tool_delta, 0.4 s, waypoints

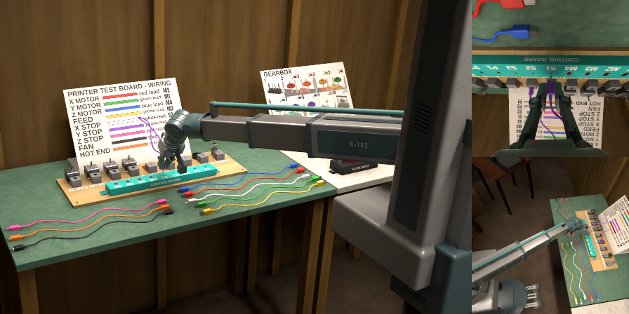R -200 803 1777, -26 80 54, -86 6 -50, 13. Base. Camera 1691, 2 40 92, 100 -4 0

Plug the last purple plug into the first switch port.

R497500503500500500487 B500500500
